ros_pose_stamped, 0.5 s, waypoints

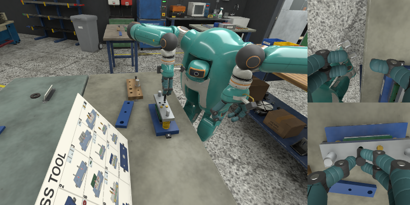R 377 25 155, 1 2 -100, 44 90 2, 5, tips 0 -12 145, 12 11 147, -12 10 146. L 347 330 176, 0 0 -100, 89 -45 0, 30, tips 0 24 130, 12 -23 131, -12 -23 131. Base. Camera 834 517 553, -51 -65 -57, -80 60 3
right_pose: {position: {x: 0.3772, y: 0.0248, z: 0.1546}, orientation: {x: 0.225, y: 0.974, z: 0.012, w: 0.002}}
right_gripper: {position: 0.0053}
right_thumb: {thumb_x: 0.0000, thumb_y: -0.0118, thumb_z: 0.1454}
right_index: {index_x: 0.0115, index_y: 0.0106, index_z: 0.1468}
right_middle: {middle_x: -0.0115, middle_y: 0.0105, middle_z: 0.1464}
left_pose: {position: {x: 0.3474, y: 0.3298, z: 0.1761}, orientation: {x: 0.851, y: 0.526, z: -0.003, w: 0.001}}
left_gripper: {position: 0.0300}
left_thumb: {thumb_x: 0.0000, thumb_y: 0.0239, thumb_z: 0.1297}
left_index: {index_x: 0.0115, index_y: -0.0231, index_z: 0.1308}
left_middle: {middle_x: -0.0115, middle_y: -0.0233, middle_z: 0.1311}
base: {forward: 0.0000, left: 0.0000, turn_left: 0.000}

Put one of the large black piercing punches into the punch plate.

right_pose: {position: {x: 0.3777, y: 0.0279, z: 0.1546}, orientation: {x: 0.225, y: 0.974, z: 0.014, w: 0.000}}
right_gripper: {position: 0.0000}
right_thumb: {thumb_x: 0.0000, thumb_y: -0.0041, thumb_z: 0.1420}
right_index: {index_x: 0.0115, index_y: 0.0043, index_z: 0.1443}
right_middle: {middle_x: -0.0115, middle_y: 0.0058, middle_z: 0.1441}
left_pose: {position: {x: 0.3475, y: 0.3299, z: 0.1760}, orientation: {x: 0.851, y: 0.526, z: -0.003, w: 0.001}}
left_thumb: {thumb_x: 0.0000, thumb_y: 0.0244, thumb_z: 0.1297}
left_index: {index_x: 0.0115, index_y: -0.0235, index_z: 0.1309}
left_middle: {middle_x: -0.0115, middle_y: -0.0239, middle_z: 0.1310}
base: {forward: 0.0001, left: 0.0000, turn_left: 0.000}
